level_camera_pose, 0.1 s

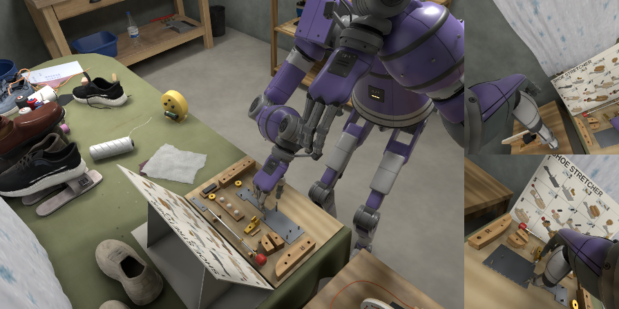R 51 773 627, 0 100 0, -77 0 -64, 29, tips 15 16 125, 16 78 125, 6 43 73, -10 40 65. L 131 388 478, 0 100 0, 67 0 74, 96, tips 15 12 123, 21 -106 124, 4 -106 125, -13 -107 122. Base. Camera 1595, -5 68 73, 100 8 0
R513693407500600500423500436029t500500500i500500500m500500500r500500500 L533597369500600500567500574096t500500500i500500500m500500500r500500500 B500500500

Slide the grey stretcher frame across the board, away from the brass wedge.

R513693407500600500423500436042t499491500i499508500
